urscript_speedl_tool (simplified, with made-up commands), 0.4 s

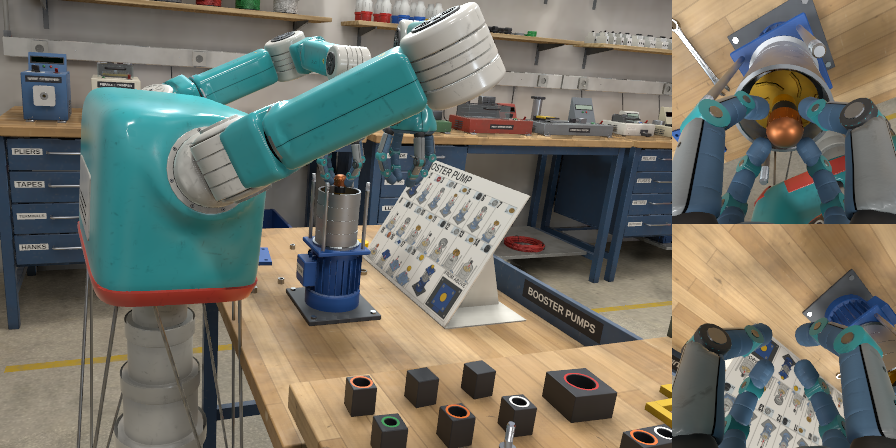R 127 188 982, -1 100 0, -34 0 94, 28, tips 0 -21 123, 21 0 123, 0 21 123, -20 0 123. L 24 230 1145, 0 100 -1, 62 0 -79, 33, tips 0 23 123, 24 0 123, 0 -23 123, -23 0 123. Base. Camera 498, 2 27 96, 100 -7 0

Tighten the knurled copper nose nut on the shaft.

right: speedl(in_tool([0.000, 0.000, 0.000, 0.00, 0.00, 0.00]), a=5)
right: rq_move(198)
right: set_thumb([0.000, 0.000, 0.000])
right: set_index([0.000, 0.000, 0.000])
right: set_middle([0.000, 0.000, 0.000])
right: set_ring([0.000, 0.000, 0.000])
left: speedl(in_tool([-0.001, 0.001, 0.002, 0.00, 0.01, -2.23]), a=5)
left: rq_move(187)
left: set_thumb([0.000, 0.000, 0.000])
left: set_index([0.000, 0.000, 0.000])
left: set_middle([0.000, 0.000, 0.000])
left: set_ring([0.000, 0.000, 0.000])
set_base([0.000, 0.000, 0.000])
